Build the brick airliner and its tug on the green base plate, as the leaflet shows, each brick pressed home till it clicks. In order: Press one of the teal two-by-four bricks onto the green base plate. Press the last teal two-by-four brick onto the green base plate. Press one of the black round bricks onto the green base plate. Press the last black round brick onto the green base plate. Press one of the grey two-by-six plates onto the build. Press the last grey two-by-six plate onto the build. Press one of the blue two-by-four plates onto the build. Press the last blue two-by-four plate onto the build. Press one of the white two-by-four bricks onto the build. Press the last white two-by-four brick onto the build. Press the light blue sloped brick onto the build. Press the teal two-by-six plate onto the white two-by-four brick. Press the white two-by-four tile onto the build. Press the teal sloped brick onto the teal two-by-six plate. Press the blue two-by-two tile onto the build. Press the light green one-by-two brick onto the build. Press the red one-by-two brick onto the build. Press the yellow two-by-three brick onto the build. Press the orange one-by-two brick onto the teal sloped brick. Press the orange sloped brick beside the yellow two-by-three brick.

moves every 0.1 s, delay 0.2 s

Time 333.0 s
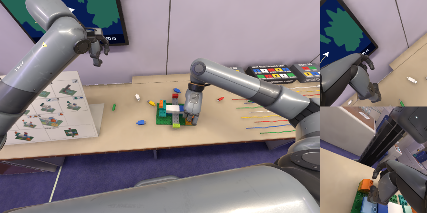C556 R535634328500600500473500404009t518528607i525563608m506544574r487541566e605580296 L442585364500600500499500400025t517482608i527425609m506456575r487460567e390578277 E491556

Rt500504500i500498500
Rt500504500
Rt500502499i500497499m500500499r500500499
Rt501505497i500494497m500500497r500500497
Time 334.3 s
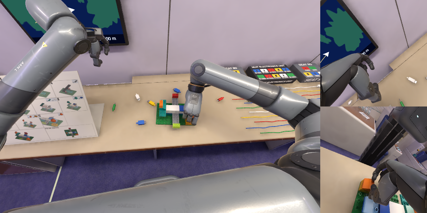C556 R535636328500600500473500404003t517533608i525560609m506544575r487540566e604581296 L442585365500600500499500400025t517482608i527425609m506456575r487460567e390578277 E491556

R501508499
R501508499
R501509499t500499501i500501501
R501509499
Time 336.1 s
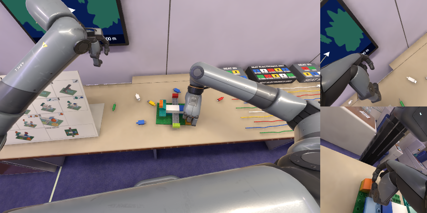C556 R535638328500600501473501404000t518536604i525556605m506544567r487541559e604582296 L442585365500600500499500400025t517482608i527425609m506456575r487460567e390578278 E491556

R500503501t499496504i500505504m500500504r500499504
R500501501t499493504i500507504m500500506r500499505
R500499501m500500506r500499506
R500499500t499492503i500507503m500500505
Rt500494502
R501494500t500495501i500504501m500500501 L501500500
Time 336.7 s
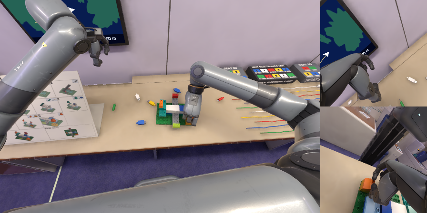C556 R535637328500600500473500404003t517533606i525561608m506544573r487540564e604581296 L442585365500600500499500400025t517482608i527425609m506456575r487460567e390578277 E491556

R501484501t500496501i500501500
R505472509500506500500t500494500i501505499
R512462523500517500500t500491501i501510500
R518459533500526500500t500491500i501512500
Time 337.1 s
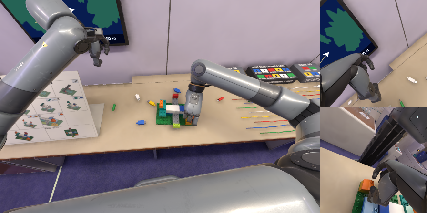C556 R535634328500600500473500404011t517527608i526565609m506544575r487540566e605580296 L443585365500600500499500400025t517482608i527425609m506456575r487460567e390578277 E491556

R520464536500530500500t500492500
R520468536500532500500
R519470536500533500500
R519470536500532500500
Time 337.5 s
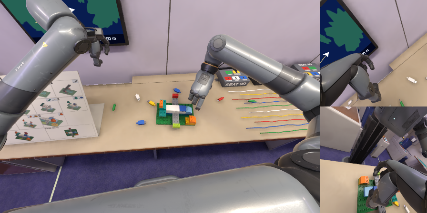C556 R542618340500600500442500418026t517517608i527577609m506544575r487540566e609572295 L443585365500600500499500400025t517482608i527425609m506456575r487460567e390578277 E491556

R519469537500529500500 L499500500
R517472533501523500500
R512480524501514500500
R507489513500507499500
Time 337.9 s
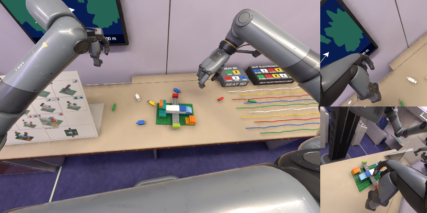C556 R550604356500600499411500454029t517515608i527578609m506544575r487540566e611565294 L442585365500600500499500400025t517482608i527425609m506456575r487460567e390578277 E491556

hold
R500500501
hold
hold
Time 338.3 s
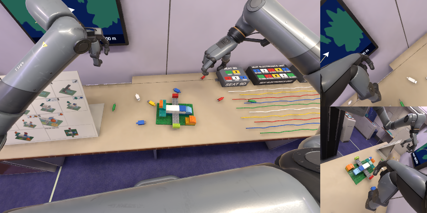C556 R554598363500600499406500467029t517515608i527578609m506544575r487540566e611563296 L442585365500600500499500400025t517482608i527425609m506456575r487460567e390578277 E491556

hold
hold
R500501499
hold
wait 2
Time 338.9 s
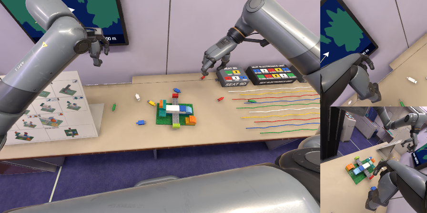C556 R554599363500600500406500467029t517515608i527578609m506544575r487540566e611564296 L442585365500600500499500400025t517482608i527425609m506456575r487460567e390578277 E491556

hold
hold
hold
hold
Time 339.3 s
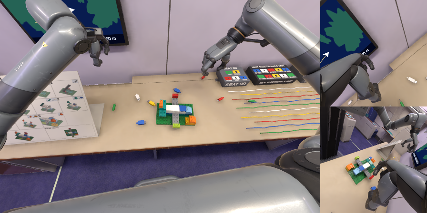C556 R554599363500600500406500467029t517515608i527578609m506544575r487540566e611564296 L442585365500600500499500400025t517482608i527425609m506456575r487460567e390578277 E491556

hold
hold
hold
hold
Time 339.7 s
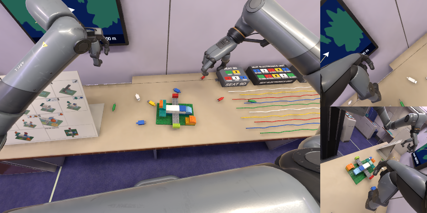C556 R554599363500600500406500467029t517515608i527578609m506544575r487540566e611564296 L442585365500600500499500400025t517482608i527425609m506456575r487460567e390578277 E491556

done
